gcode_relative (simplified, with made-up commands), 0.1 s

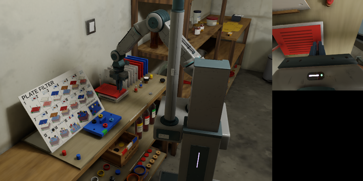R 253 504 85, 1 0 -100, -28 -96 0, 8. Base. Camera -1087 78 833, 85 20 -48, 23 -97 0

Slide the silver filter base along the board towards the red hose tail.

G91 G1 X-1.5 Y-4.2 Z0.0 A-0.1 B0.0 C0.0 S0.0
